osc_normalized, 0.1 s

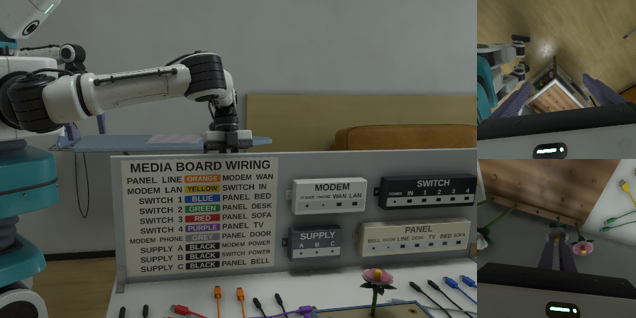R 487 -342 208, -17 -28 -94, 86 -51 -1, 13. L 381 205 314, 5 -14 -99, 95 30 0, 128. Base. Camera -272 -1004 538, 74 63 -23, 65 -76 2

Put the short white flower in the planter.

[0.030, 0.005, 0.068, 0.000, 0.000, 0.084, 1.00, 0.000, 0.000, 0.000, 0.000, 0.000, 0.000, -1.00, 0.000, 0.000, 0.000]
